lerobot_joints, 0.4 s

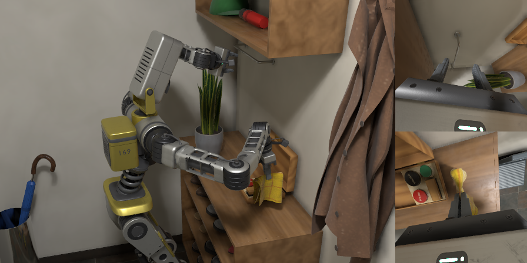R joints 85 60 -78 110 -99 92 56, 455 -274 183, 19 -3 -98, -12 -99 0, 3. L joints 151 0 -99 86 77 -108 -2, 431 14 574, 85 46 -26, -30 1 -95, 56. Torso joints 405. Base. Camera -353 -1560 1054, 34 85 -41, 93 -37 -1
{"right_j1.pos": 85.1, "right_j2.pos": 60.5, "right_j3.pos": -78.4, "right_j4.pos": 110.0, "right_j5.pos": -99.3, "right_j6.pos": 91.5, "right_j7.pos": 55.6, "right_grip.pos": 3, "left_j1.pos": 150.9, "left_j2.pos": -0.3, "left_j3.pos": -98.8, "left_j4.pos": 86.1, "left_j5.pos": 77.5, "left_j6.pos": -108.0, "left_j7.pos": -2.4, "left_grip.pos": 51, "t1.pos": 404.8, "forward.pos": 0.0, "left.pos": 0.0, "turn_left.pos": 0.0}

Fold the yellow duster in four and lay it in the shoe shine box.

{"right_j1.pos": 88.2, "right_j2.pos": 43.0, "right_j3.pos": -80.9, "right_j4.pos": 101.2, "right_j5.pos": -100.8, "right_j6.pos": 93.0, "right_j7.pos": 64.3, "right_grip.pos": 1, "left_j1.pos": 151.0, "left_j2.pos": -0.3, "left_j3.pos": -98.8, "left_j4.pos": 85.9, "left_j5.pos": 77.5, "left_j6.pos": -108.0, "left_j7.pos": -2.6, "left_grip.pos": 51, "t1.pos": 403.7, "forward.pos": 0.0, "left.pos": 0.0, "turn_left.pos": 0.0}
